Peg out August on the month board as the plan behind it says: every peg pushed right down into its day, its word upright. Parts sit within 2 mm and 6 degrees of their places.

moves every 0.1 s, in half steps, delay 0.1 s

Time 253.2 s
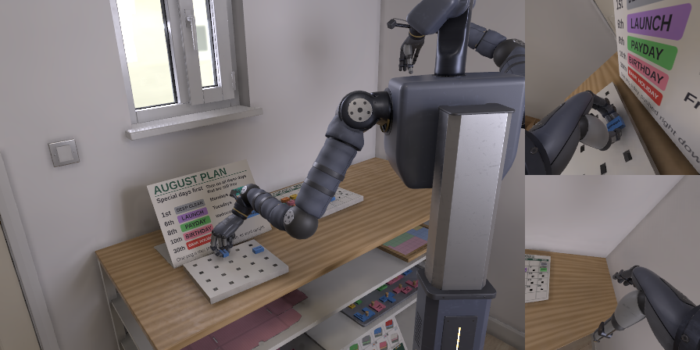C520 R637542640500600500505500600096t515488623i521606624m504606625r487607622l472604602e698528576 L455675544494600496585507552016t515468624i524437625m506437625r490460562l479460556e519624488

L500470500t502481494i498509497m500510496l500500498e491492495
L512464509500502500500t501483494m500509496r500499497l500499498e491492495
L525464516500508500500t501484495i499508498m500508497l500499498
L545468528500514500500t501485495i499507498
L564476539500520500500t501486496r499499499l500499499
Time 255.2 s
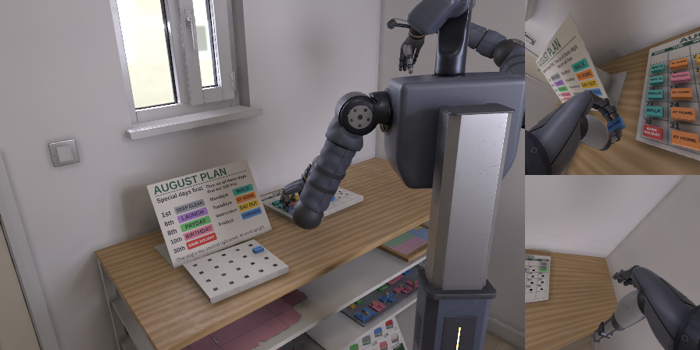C520 R637542640500600500505500600096t515488623i521606624m504606625r487607622l472604602e698528576 L521663601493600502596507471017t515469624i524437625m507437625r490457556l478458551e527630515

L567498585502532499500e519496566
L564500587502530499500e520492568
L561500587502530499500e525490567
L560500590500530497500e527486567
L559500591500530500500
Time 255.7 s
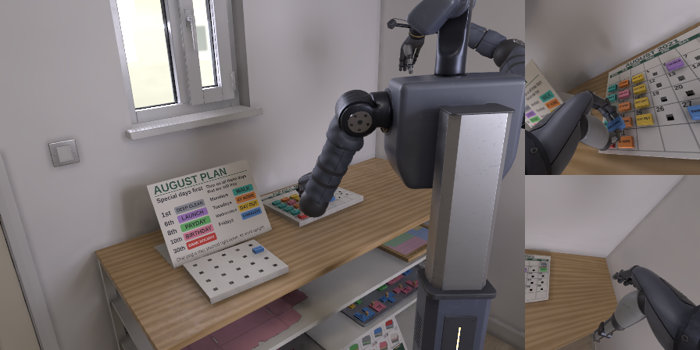C520 R637542640500600500505500600096t515488623i521606624m504606625r487607622l472604602e698528576 L541663627494600504582507443017t515469624i524437625m507437625r490457556l478458551e535628537

L554502592502530499500
L553506590502530499500
L547508583502528499500
L538512572502524499500
L525514551502516499500
